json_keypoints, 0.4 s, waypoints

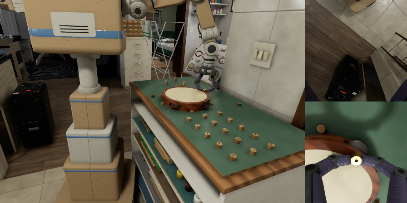R -56 -655 937, -1 0 -100, -58 -81 0, 14, tips 0 -15 130, 0 15 131. L 265 319 1005, 0 0 -100, -87 49 0, 126, tips 0 101 126, 0 -101 129. Base. Camera -1025 -331 1290, 92 -3 -40, -2 -100 3
{"right": {"points": [-55.3, -655.6, 1057.3, -46.3, -641.6, 937.3, -66.0, -669.0, 937.4], "thumb": [0.0, -15.3, 130.1], "index": [0.0, 15.1, 131.0]}, "left": {"points": [265.4, 319.6, 1125.0, 201.8, 355.2, 1004.8, 329.1, 283.5, 1005.1], "thumb": [0.0, 101.2, 126.4], "index": [0.0, -101.1, 129.4]}, "base": [0.0, 0.0, 0.000]}

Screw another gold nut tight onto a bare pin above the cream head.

{"right": {"points": [-54.9, -655.7, 1056.7, -45.7, -654.5, 936.7, -65.6, -656.6, 936.8], "thumb": [0.0, 1.1, 117.8], "index": [0.0, -12.0, 110.4]}, "left": {"points": [265.5, 319.5, 1124.9, 201.9, 355.2, 1004.8, 329.2, 283.5, 1005.1], "thumb": [0.0, 101.6, 126.0], "index": [0.0, -101.5, 128.7]}}
